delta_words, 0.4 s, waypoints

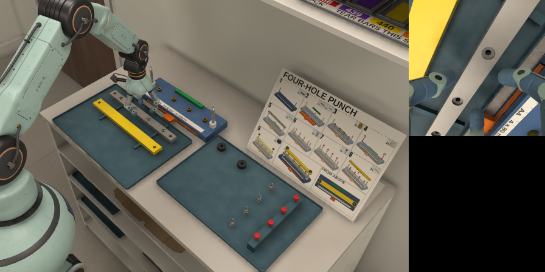R -226 1074 1158, 1 100 -1, 71 0 71, 54, tips 0 -35 147, 30 17 146, -30 18 147. Base. Camera 1125, 0 73 69, 100 0 0

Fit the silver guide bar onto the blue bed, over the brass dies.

R down 26 close 1t500500500i500500500m500500500 B500500500
